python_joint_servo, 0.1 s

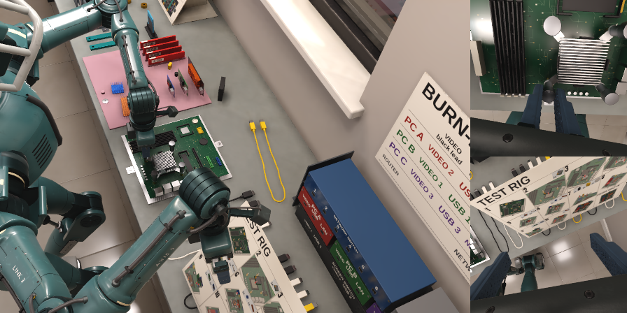R joints 121 65 -86 89 98 -113 28, 446 -402 362, 17 -1 -98, -4 -100 0, 110. L joints 93 29 -104 116 87 -78 86, 368 70 66, 0 0 -100, -1 -100 0, 17. Torso joints 318. Base. Camera 296 -757 1170, 23 55 -80, 96 -25 11
right.servo_j([2.113, 1.133, -1.507, 1.545, 1.717, -1.972, 0.480])
right.gripper.move(0.110)
left.servo_j([1.630, 0.505, -1.811, 2.018, 1.527, -1.357, 1.503])
left.gripper.move(0.017)
torso.move(0.318)
base.move(0.000, 0.000, 0.000)

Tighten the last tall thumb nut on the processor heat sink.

right.servo_j([2.110, 1.136, -1.508, 1.552, 1.716, -1.969, 0.483])
left.servo_j([1.635, 0.504, -1.824, 2.021, 1.526, -1.347, 0.969])
left.gripper.move(0.000)
torso.move(0.320)
